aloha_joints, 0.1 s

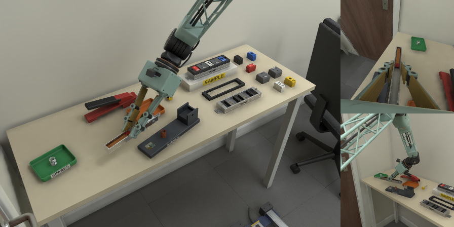R joints -22 65 82 68 52 45, 799 580 86, -19 71 -67, 97 25 -2, 27. Torso joints 218. Base. Camera 68 878 842, 64 -40 -66, -53 -85 0
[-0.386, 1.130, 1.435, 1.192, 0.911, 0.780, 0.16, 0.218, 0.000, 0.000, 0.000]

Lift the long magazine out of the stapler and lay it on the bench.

[-0.424, 1.179, 1.376, 1.253, 0.888, 0.770, 0.00, 0.218, 0.000, 0.000, 0.000]
